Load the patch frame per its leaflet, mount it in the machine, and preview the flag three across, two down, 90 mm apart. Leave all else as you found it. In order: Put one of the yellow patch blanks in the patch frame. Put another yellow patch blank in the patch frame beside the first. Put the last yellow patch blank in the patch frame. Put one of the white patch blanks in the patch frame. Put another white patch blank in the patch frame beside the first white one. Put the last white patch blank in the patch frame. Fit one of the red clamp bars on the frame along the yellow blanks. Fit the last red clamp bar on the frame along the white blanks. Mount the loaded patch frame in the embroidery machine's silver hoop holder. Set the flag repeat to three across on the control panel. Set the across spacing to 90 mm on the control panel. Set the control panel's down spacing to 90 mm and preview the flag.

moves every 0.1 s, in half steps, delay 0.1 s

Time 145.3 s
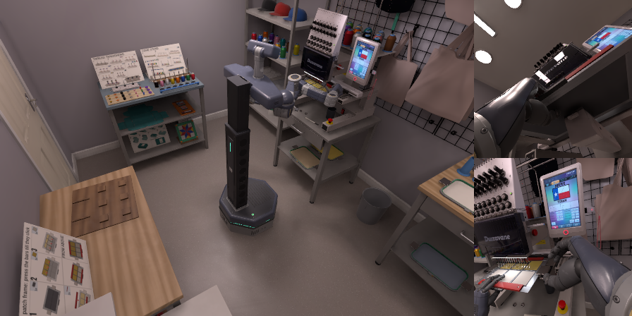C541 R663709670492550586583455533032t515523624i524571625m506570625r490540566l478539560e600698673 L643744748585482549517598507001t515463625i521447626m504448623r487448622l473440609e531764745

L496498498
L496498496
L496498496
hold
hold
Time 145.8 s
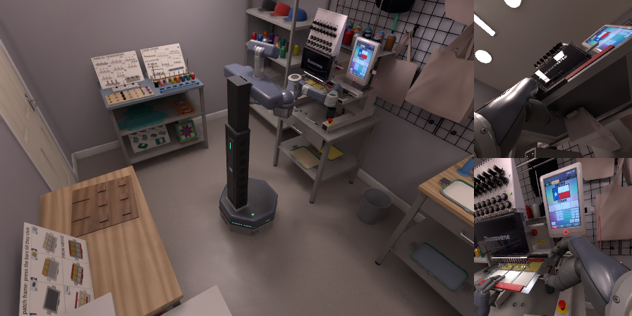C541 R664709670492550586583455533032t515523624i524571625m506570625r490540566l478539560e600698673 L643744748585482549517598507001t515463625i521447626m504448623r487448622l473440609e531764745

hold
Rt515505500i501511501m500505502r500500501
Rt540526492i502533497m500526504r499500517l501499504
Rt550546477i503554486m500550499r496527549l497508529
Rt535559461i502557474m498570479r493579546l487543544 Lt502478491i500505498
Rt501560455i501536478m498555474r493598515l479576524
